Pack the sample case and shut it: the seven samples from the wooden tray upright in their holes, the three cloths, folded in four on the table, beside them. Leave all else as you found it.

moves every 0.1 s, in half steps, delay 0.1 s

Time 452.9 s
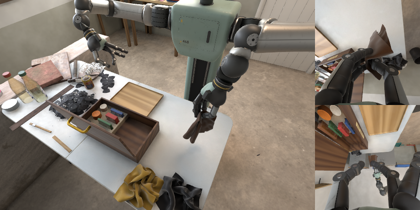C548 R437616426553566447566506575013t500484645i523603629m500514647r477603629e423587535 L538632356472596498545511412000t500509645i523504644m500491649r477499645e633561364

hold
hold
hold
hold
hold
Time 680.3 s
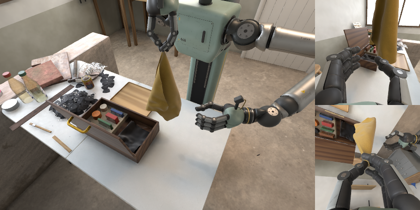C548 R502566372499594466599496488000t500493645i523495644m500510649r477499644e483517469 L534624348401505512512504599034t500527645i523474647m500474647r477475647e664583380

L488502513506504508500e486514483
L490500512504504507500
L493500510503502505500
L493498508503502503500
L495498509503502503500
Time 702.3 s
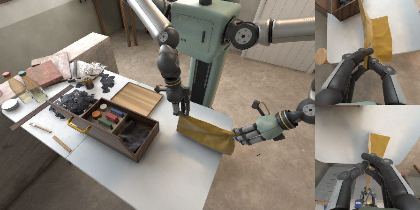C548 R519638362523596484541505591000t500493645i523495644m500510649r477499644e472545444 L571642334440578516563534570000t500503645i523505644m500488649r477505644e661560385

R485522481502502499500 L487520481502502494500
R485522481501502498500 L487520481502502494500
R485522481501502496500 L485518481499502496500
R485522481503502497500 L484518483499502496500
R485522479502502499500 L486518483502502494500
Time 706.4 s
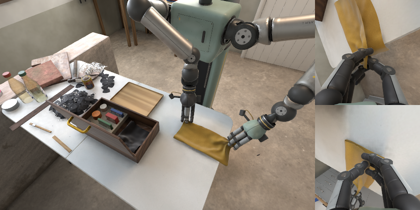C548 R529670378495590457524543587000t500493645i523495644m500510649r477499644e480557434 L578671344441580489573559535000t500503645i523505644m500488649r477505644e662558387

R516514524495498511500e518530482 L511516520491504502500
R510508516496498507500e514522488 L507510512494502500500
R503504509 L502504509
L501500504
R501498502
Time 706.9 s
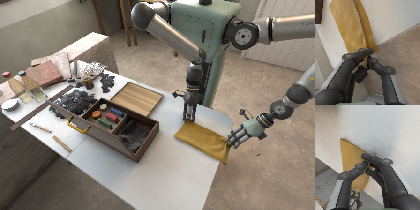C548 R532673382489588454520547586000t500493645i523495644m500510649r477499644e483564430 L580675347440579486573561530000t500503645i523505644m500488649r477505644e662558387

R501498502
hold
hold
L501498504
Re494512498 L504500507
R501498504e490522497 L505500510
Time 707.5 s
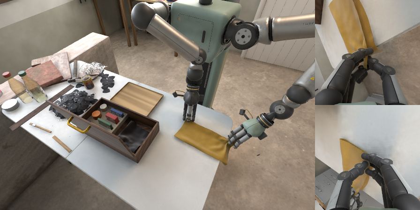C548 R532673382489588454520547586000t500493645i523495644m500510649r477499644e483564430 L580675347440579486573561530000t500503645i523505644m500488649r477505644e662558387

Re491522495 L503498511
Re495516496 L502498509
Re499510498
R501498502e499510498
L501498502
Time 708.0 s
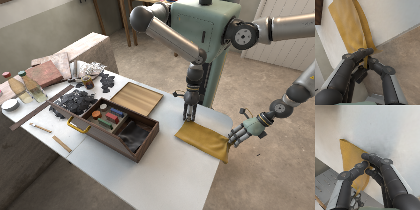C548 R532673382489588454520547586000t500493645i523495644m500510649r477499644e481567430 L581675349440579486573561530000t500503645i523505644m500488649r477505644e662557388

hold
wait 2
Rt500509495i500501500m500488495r500501500 Lt500491495i500498500m500512495r500498500
Rt500501497i500509502m500496496r500508501 Lt500503499i500488503m500503497r500488503
Rt500490500i500518503m500506498r500516502 Lt500519501i500478503m500490498r500478503
Rt500485500i500521502m500511498r500519502 Lt500525501i500475502m500484498r500475502
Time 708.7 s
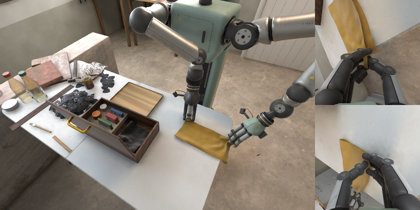C548 R532673382489588454520547586000t500493644i523499645m500510648r477503645e481568430 L581675349440579486573561530000t500504644i523499645m500488649r477499645e662557388

Rt500484501i500515501m500512499r500516501 Lt500523500
Rt500490501i500512501m500508500 Lt500515499i500485500m500490499r500485500
hold
Ri500505500m500501500 Lt500504500
Ri500502500
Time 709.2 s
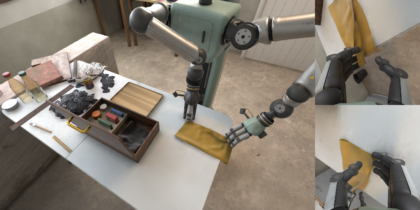C548 R532673382489588454520547586026t500478645i523520647m500521647r477521646e481568430 L581675349440579486573561530038t500528645i523474646m500472646r477474646e662557388

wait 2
R499498504
R497498503
R496498505 L502498501
R496496505
R494496505 L504498499
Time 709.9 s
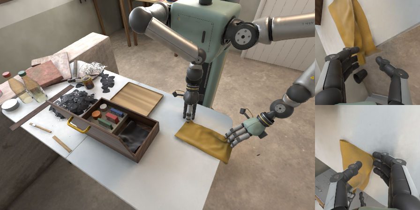C548 R532673383490588454520547586026t500477645i523521647m500521647r477521646e480568430 L581675348440579486573561530040t500529645i523473646m500472646r477472646e662557388

R494496505 L507496498
R494496506 L507496498
R494494506 L507496498
R492494506 L507496498
L507496498
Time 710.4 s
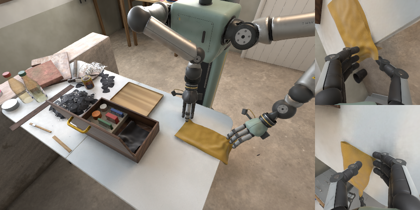C548 R530672383490588454520547586026t500477645i523521647m500521647r477521646e479567430 L583675347440579486573561530040t500529645i523472646m500472646r477472646e662557389

R497498503
hold
hold
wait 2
R494486506499502498500 L505498497499504504500t500503500i500497500m500497500r500497500
R488470511500502494500 L510500495500510508500t500507500i500493500m500494500r500493500
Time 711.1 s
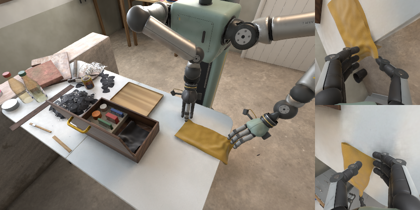C548 R530671384490588454520547586026t500477645i523521647m500521647r477522646e478567431 L584674347440578486573562530040t500529645i523472646m500472646r477472646e662556389

R479456515500504487500 L516502490500516513500t500510500i500490500m500491500r500490500
R469448518499504483500 L519502487499520516500
R462448522499504481500 L520502489499522516500m500495500
R460450523500504479500 L516502490499522516500
R457454525498506479500 L512504489499520518500
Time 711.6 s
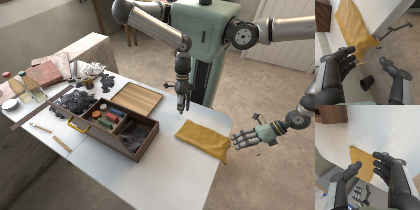C548 R522659388500589454529544585026t500477645i523521647m500521647r477522646e462561440 L588675344428570497568571518058t500539645i523463646m500463646r477463646e663560387

R453456525498506479500e419492576 L507506490499520518500
R450458527500506479500 L505506489499522516500
R448460528500506479500 L504508487501522517500
R446464527500504479500 L500508485501520517500
R445464529500504479500 L498508485499520518500
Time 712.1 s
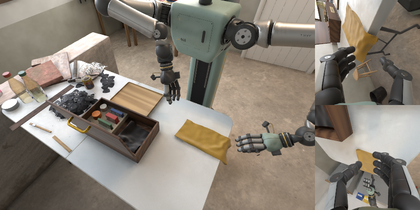C548 R510648395515587453543537583026t500477645i523521647m500521647r477522646e440560462 L590677340418556513557582505059t500539645i523462646m500462646r477462646e663571382

R445464529498504479500 L496508484499520518500
R445466529498506480500 L496508486499520516500
R445466529499506483500 L493506488499522516500
R448466528501504484500e473512590 L491506489499522516500
R455472524500502485500e484510574 L488506490500518515500
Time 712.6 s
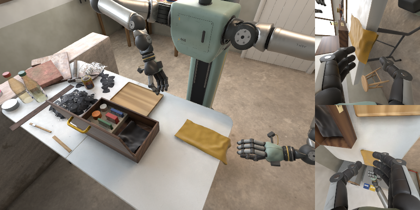C548 R495639402529582451553529580026t500477645i523521647m500521647r477522646e425566489 L588679336414542529543590494059t500539645i523462646m500462646r477462646e661586377

R460476521500502487500e487514565 L490506493500516513500
R465478521499504489500e492514554 L489504497500514513500
R467482519498504491500e493512550 L487502500499512510500
R472484517500502492500e497508539 L484498504500510508500
R472484517500502492500 L484498506500512508500
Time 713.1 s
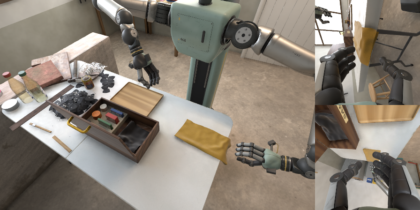C548 R485633407536579450558523578026t500477645i523521647m500521647r477522646e421569507 L585681334414532541530595489059t500539645i523462646m500462646r477462646e656602372

R469484518498502491500 L486500506500512508500
R460480521500502487500 L483498501500512508500
R451474529500502485500 L485500502500510506500e455508470
R445474531498504485500 L489498501499506504500
R444474533499504483500
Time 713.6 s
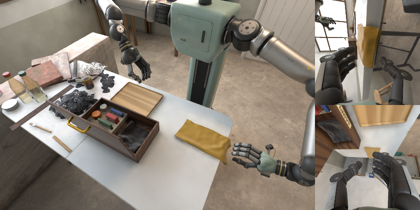C548 R475627412544574449562517577026t500477645i523521647m500521647r477522646e421573520 L581681334417526549522597487059t500539645i523462646m500462646r477462646e646606364

R444474533499504483500
R445476531500504485500
R455482524500504487500
R468488517501502490500
R483494509
